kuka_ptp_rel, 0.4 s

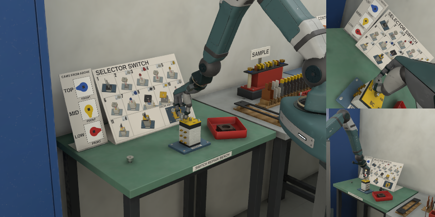R joints 58 39 118 -14 1, 357 -438 129, 0 0 -100, 53 -85 0, 9, tips 16 30 124, 15 63 125, 6 45 63. Torso joints 778. Base. Camera 698 1120 757, -16 -92 -36, -99 17 0

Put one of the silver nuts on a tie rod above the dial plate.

PTP_REL {A1 0.13, A2 0.43, A3 0.09, A4 -0.67, A5 1.43}
GRIP(0.0)
